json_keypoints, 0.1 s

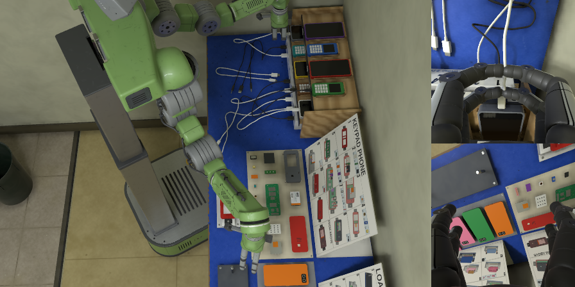R 97 -600 1007, 0 0 -100, 70 71 0, 126, tips 18 -74 147, 18 74 147, -18 74 147, -18 -74 147. L 643 152 902, 0 -1 -100, 45 89 -1, 0, tips 18 5 129, 18 -5 130, -18 -8 131, -18 7 131. Base. Camera -125 -968 2527, 17 44 -88, 88 -47 -6
{"right": {"points": [96.8, -599.3, 1127.4, 45.7, -651.7, 1007.5, 148.4, -547.7, 1007.3], "thumb": [18.4, -73.9, 146.7], "index": [18.4, 73.7, 146.7], "middle": [-18.4, 73.7, 146.7], "ring": [-18.4, -73.7, 146.7]}, "left": {"points": [643.2, 152.8, 1022.1, 647.2, 161.0, 902.0, 638.2, 143.1, 902.2], "thumb": [18.0, 5.5, 128.8], "index": [18.4, -4.7, 129.6], "middle": [-18.4, -8.5, 131.4], "ring": [-18.4, 6.5, 131.3]}, "base": [0.0, 0.0, 0.000]}

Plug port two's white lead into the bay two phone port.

{"right": {"points": [98.3, -600.1, 1126.8, 47.1, -652.4, 1006.9, 149.7, -548.5, 1006.7], "index": [18.4, 73.6, 146.7], "middle": [-18.4, 73.6, 146.7], "ring": [-18.4, -73.6, 146.7]}, "left": {"points": [648.0, 150.0, 1024.7, 652.8, 158.2, 904.6, 643.8, 140.3, 904.7], "thumb": [18.1, -7.0, 120.4], "index": [18.4, 16.8, 113.1], "middle": [-18.4, 16.1, 112.9], "ring": [-18.4, -17.0, 112.8]}, "base": [0.1, 0.0, 0.000]}
